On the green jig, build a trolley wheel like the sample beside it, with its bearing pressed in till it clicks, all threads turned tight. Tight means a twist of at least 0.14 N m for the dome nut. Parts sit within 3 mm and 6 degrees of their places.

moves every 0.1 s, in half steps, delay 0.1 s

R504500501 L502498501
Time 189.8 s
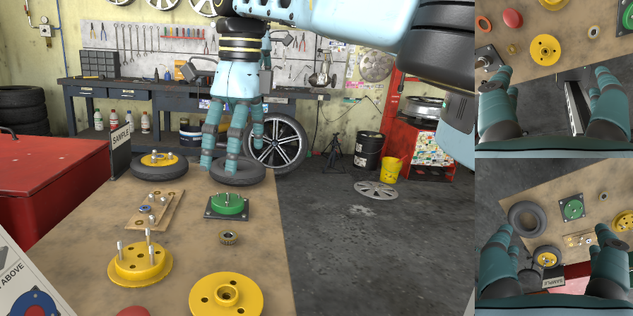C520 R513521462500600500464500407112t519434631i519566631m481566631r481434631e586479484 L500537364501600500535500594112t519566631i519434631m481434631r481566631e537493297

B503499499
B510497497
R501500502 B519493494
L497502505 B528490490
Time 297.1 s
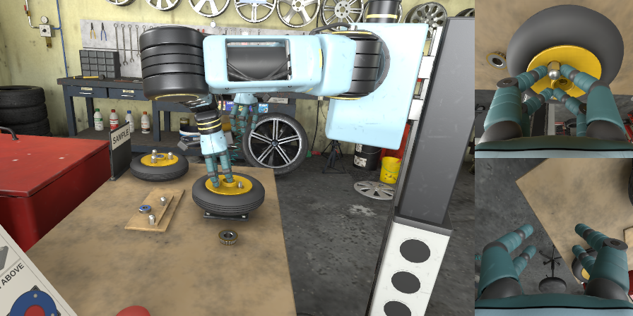C520 R510564513500600500450500413058t518463631i519537631m481537631r481463631e577494548 L495581438526597500500500600017t521516630i519483631m481491628r481507628e478507364

Lt498506501i500496500m500490502r500511502
Lt499501501i500499500r500507502
Lt499499500m500496501r500505501
Lm500497501
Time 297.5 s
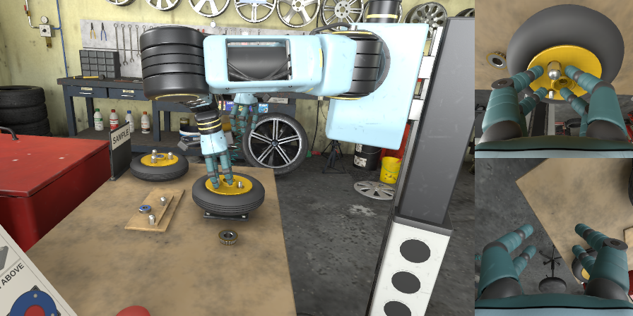C520 R510564513500600500450500413058t518463631i519537631m481537631r481463631e577494548 L495582438526597500500500600028t519522631i519478631m481481630r481519631e478507364

L499490498500500504500
L496472495499500512500
L475460483499500518500
L443460467499498522500
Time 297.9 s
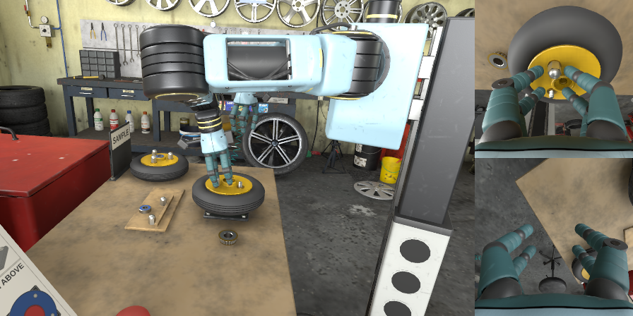C520 R510564513500600500450500413058t518463631i519537631m481537631r481463631e577494548 L494580437524597500500500600027t519521631i519478631m481479631r481521631e479506363

L409470449500496524500
L382484433500496524500
L370506427500496520500
L368532426499496512500e518506461
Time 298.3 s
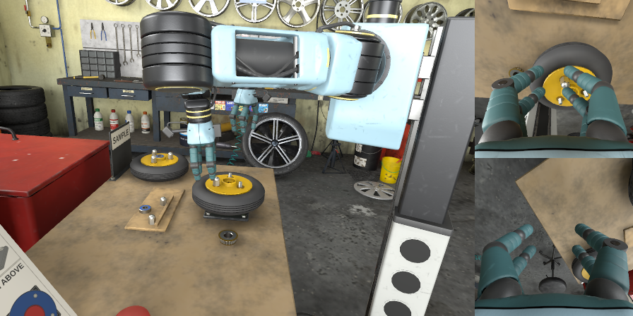C520 R510564513500600500450500413058t518463631i519537631m481537631r481463631e577494548 L481575430510599501499499600027t519521631i519478631m481479631r481521631e481503355

L385562436498496505500e508514483
L415586453499496503500e499520503
L449592470499496503500e496528511
L475582485
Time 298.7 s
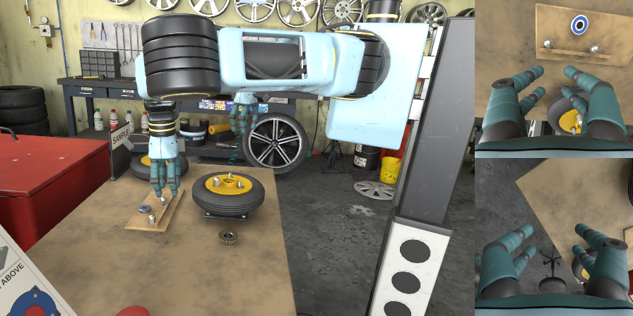C520 R510564513500600500450500413058t518463631i519537631m481537631r481463631e577494548 L460583419506600501496499600027t519521631i519478631m481479631r481521631e483505351

L492558493
hold
hold
L502502499
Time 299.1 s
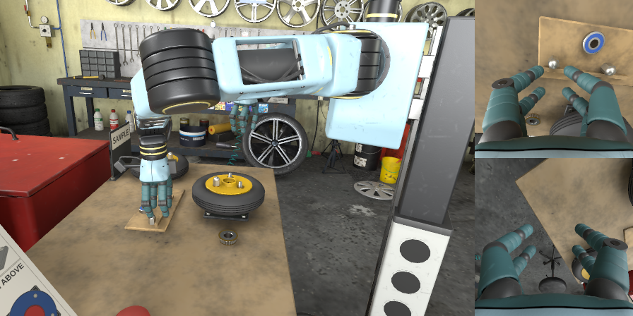C520 R510564513500600500450500413058t518463631i519537631m481537631r481463631e577494548 L457594417506600500495500600027t519521631i519478631m481479631r481521631e482509352

hold
hold
L501506502500498500500
L499514503500496500500
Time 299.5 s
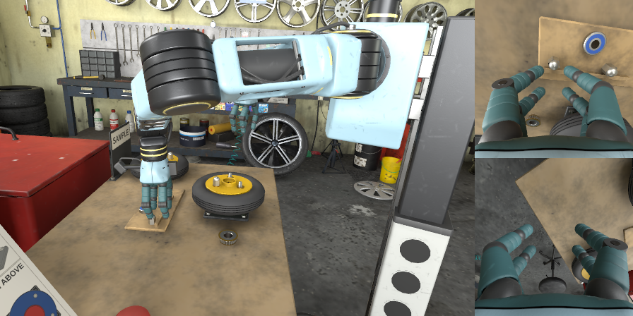C520 R510564513500600500450500413058t518463631i519537631m481537631r481463631e577494548 L457595417505600501495500600027t519521631i519478631m481479631r481521631e482509353

L501520502
L500522500
L502520499
L502518499
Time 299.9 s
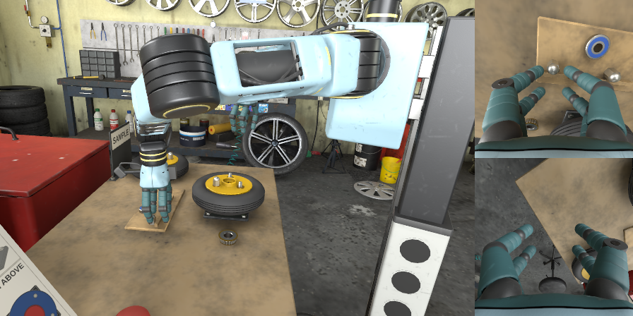C520 R510564513500600500450500413058t518463631i519537631m481537631r481463631e577494548 L457599418506600500493500600027t519521631i519478631m481479631r481521631e482510354

hold
L502504499
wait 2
Lt500495500i500505500m500505500r500496500
hold
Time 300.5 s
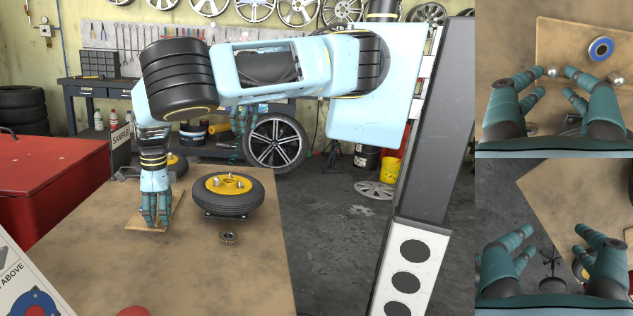C520 R510564513500600500450500413058t518463631i519537631m481537631r481463631e577494548 L457600418505600501493500600027t519521631i519478631m481479631r481521631e482511354

Lt500495500i500505500m500505500r500496500
Lt500496500i500505500m500505500r500496500
Lt500499500i500501500m500501500r500499500
Lt500492497i500512495m500512495r500488496
